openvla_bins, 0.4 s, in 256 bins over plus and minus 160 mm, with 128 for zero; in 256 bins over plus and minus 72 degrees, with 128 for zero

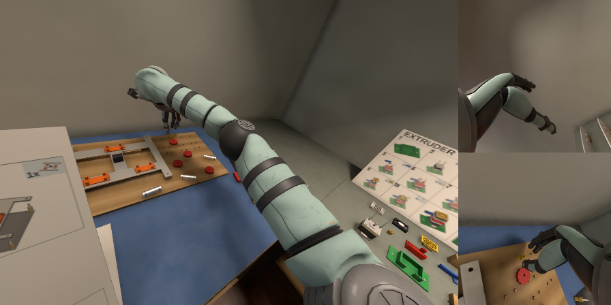R -226 -97 593, -24 80 55, 32 -47 82, 23, tips 12 21 105, 20 57 105, 5 57 105. L -560 -45 -135, -70 20 69, 36 93 10, 79, tips 12 7 104, 18 -85 106, 3 -85 105. Base. Head -42 20. Camera 375, 24 -79 -57

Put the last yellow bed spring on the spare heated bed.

128 129 130 128 129 128 74 128 128 128 128 128 128 128 128 128 129 128 128 128 128 128 251 128 128 128 128 128 128 128 128 128 128 128 128 128 128
